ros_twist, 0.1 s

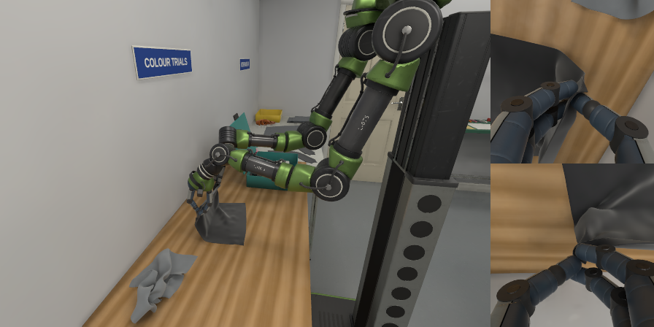R 624 -114 985, 28 4 -96, -11 99 1, 0, tips 0 0 142, 12 12 145, -12 1 145. L 612 139 984, 11 0 -99, 97 22 11, 0, tips 0 6 146, 12 -3 146, -12 -5 149. Base. Camera 290 879 1494, 19 -90 -38, -98 -20 0

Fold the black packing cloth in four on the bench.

right_twist: {linear: {x: 0.096, y: 0.059, z: 0.005}, angular: {x: -0.03, y: -0.13, z: 0.27}}
right_gripper: {position: 0.000}
right_thumb: {thumb_x: 0.000, thumb_y: 0.000, thumb_z: 0.000}
right_index: {index_x: 0.000, index_y: 0.000, index_z: 0.000}
right_middle: {middle_x: 0.000, middle_y: 0.000, middle_z: 0.000}
left_twist: {linear: {x: 0.022, y: 0.046, z: 0.005}, angular: {x: -0.01, y: -0.13, z: 0.20}}
left_gripper: {position: 0.000}
left_thumb: {thumb_x: 0.000, thumb_y: 0.000, thumb_z: 0.000}
left_index: {index_x: 0.000, index_y: 0.000, index_z: 0.000}
left_middle: {middle_x: 0.000, middle_y: 0.000, middle_z: 0.000}
cmd_vel: {linear: {x: 0.000, y: 0.000}, angular: {z: 0.00}}
